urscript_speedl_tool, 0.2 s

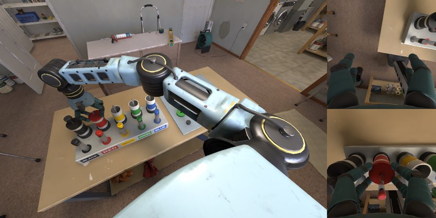R -322 419 295, 1 100 0, 90 -1 43, 36, tips 19 -26 130, 19 27 131, -19 30 131, -19 -29 131. L -518 266 32, 0 100 0, 81 0 58, 112, tips 19 66 131, 19 -66 131, -19 -66 131, -19 66 131. Base. Head -35 52. Camera 589, 0 79 62, 100 0 0

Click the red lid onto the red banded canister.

speedl(in_tool([-0.001, -0.006, 0.020, 0.00, 0.00, 0.00]), a=5) # right
rq_move(206) # right
set_thumb([0.000, 0.000, 0.000]) # right
set_index([0.000, 0.000, 0.000]) # right
set_middle([0.000, 0.000, 0.000]) # right
set_ring([0.000, 0.000, 0.000]) # right
speedl(in_tool([0.000, 0.000, 0.000, 0.00, 0.00, 0.00]), a=5) # left
rq_move(0) # left
set_thumb([0.000, 0.000, 0.000]) # left
set_index([0.000, 0.000, 0.000]) # left
set_middle([0.000, 0.000, 0.000]) # left
set_ring([0.000, 0.000, 0.000]) # left
set_base([0.000, 0.000, 0.00])
set_head([0.00, 0.00])
